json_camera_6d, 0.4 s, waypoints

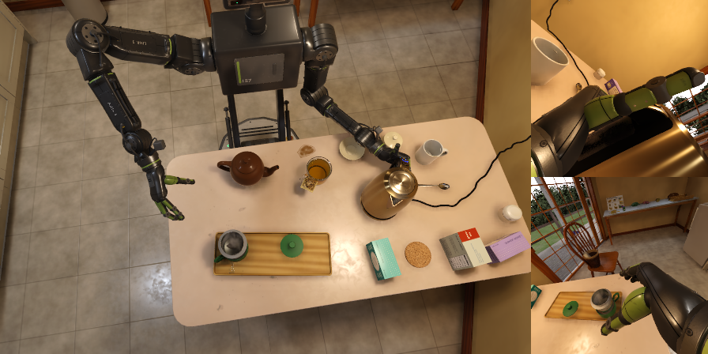R -247 68 1043, 69 40 60, -22 91 -35, 96, tips 15 -12 123, 21 106 124, 4 106 125, -13 107 122, -28 104 102. L 522 4 1263, 11 92 -39, -99 10 -4, 20, tips 123 -4 33, 21 -35 66, 5 -44 66, -10 -38 59, -24 -42 64. Base. Camera 1335, -1 -35 -94
{"right": {"position": [-0.247, 0.068, 1.043], "rotation": [0.686, -0.112, -0.719, -0.220, 0.910, -0.352], "gripper": 0.096, "thumb": [0.015, -0.012, 0.123], "index": [0.021, 0.106, 0.124], "middle": [0.004, 0.106, 0.125], "ring": [-0.013, 0.107, 0.122], "little": [-0.028, 0.104, 0.102]}, "left": {"position": [0.522, 0.004, 1.263], "rotation": [-0.001, -0.389, -0.921, -0.994, 0.099, -0.040], "gripper": 0.020, "thumb": [0.123, -0.004, 0.033], "index": [0.021, -0.035, 0.066], "middle": [0.005, -0.044, 0.066], "ring": [-0.010, -0.038, 0.059], "little": [-0.024, -0.042, 0.064]}, "base": [0.000, 0.000, 0.000]}

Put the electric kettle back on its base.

{"right": {"position": [-0.247, 0.068, 1.043], "rotation": [0.687, -0.112, -0.718, -0.220, 0.910, -0.352], "gripper": 0.096, "thumb": [0.015, -0.012, 0.123], "index": [0.021, 0.106, 0.124], "middle": [0.004, 0.106, 0.125], "ring": [-0.013, 0.107, 0.122], "little": [-0.028, 0.104, 0.102]}, "left": {"position": [0.522, 0.004, 1.262], "rotation": [0.019, -0.374, -0.927, -0.994, 0.097, -0.059], "gripper": 0.022, "thumb": [0.123, -0.004, 0.034], "index": [0.022, -0.036, 0.080], "middle": [0.005, -0.045, 0.079], "ring": [-0.012, -0.039, 0.073], "little": [-0.027, -0.045, 0.076]}, "base": [0.000, 0.000, 0.000]}
